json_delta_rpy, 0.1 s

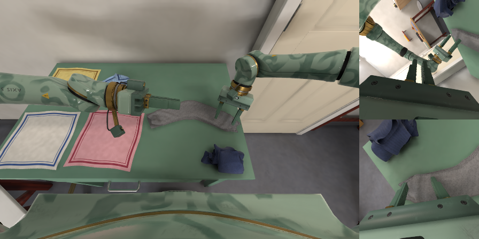R 435 -184 825, -39 18 -90, 43 90 -1, 59. L 359 12 1026, -3 -99 -15, 76 7 -64, 13. Base. Head 0 60. Camera 155 0 1302, 50 0 -87, 0 -100 0

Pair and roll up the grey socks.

{"left": {"position": {"x": 1.0, "y": 0.9, "z": 2.8}, "rotation": {"roll": -0.9, "pitch": 6.2, "yaw": 0.9}}}
